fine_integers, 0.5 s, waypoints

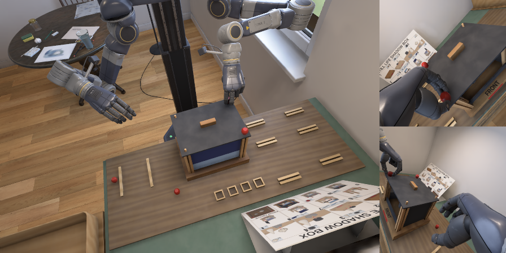R 409 -277 1157, 14 39 -91, 77 53 35, 48, tips 15 15 126, 21 80 127, 4 77 127, -13 64 118, -27 69 109. L 418 106 1083, 0 0 -100, -96 27 0, 16, tips 15 -30 124, 24 -60 125, 6 -62 126, -10 -42 56, -22 -41 51. Base. Camera 953 -127 1708, -59 7 -80, 27 95 -12
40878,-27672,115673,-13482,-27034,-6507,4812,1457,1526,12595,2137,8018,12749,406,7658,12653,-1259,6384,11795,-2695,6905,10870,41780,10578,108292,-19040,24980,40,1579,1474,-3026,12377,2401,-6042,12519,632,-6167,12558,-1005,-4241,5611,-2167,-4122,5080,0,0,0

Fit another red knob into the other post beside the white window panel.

40884,-27650,115678,-13482,-27037,-6505,9600,1557,-1174,12295,2337,10618,12449,674,10669,12547,-982,3963,6719,-2074,3799,6299,41778,10591,108252,-19041,24982,38,80,1629,-4494,11988,2264,-5352,12305,559,-5352,12209,-1056,-4191,5671,-2103,-4077,5162,-25,-15,0
